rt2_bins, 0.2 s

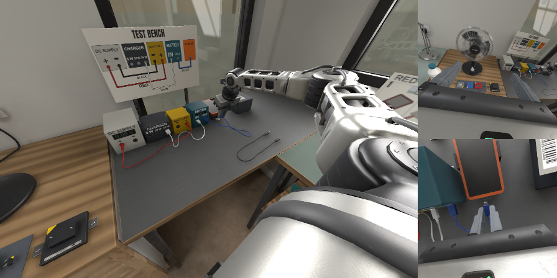R 541 -484 53, 34 -5 -94, -13 -99 0, 12. L 209 368 437, 92 -26 -29, -27 -96 2, 110. Base. Head -39 41. Camera 106 -53 423, 59 -47 -66, -63 -78 0

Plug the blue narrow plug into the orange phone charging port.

0 130 126 128 128 128 128 255 128 128 128 128 128 128 0 128 128 128 128 128
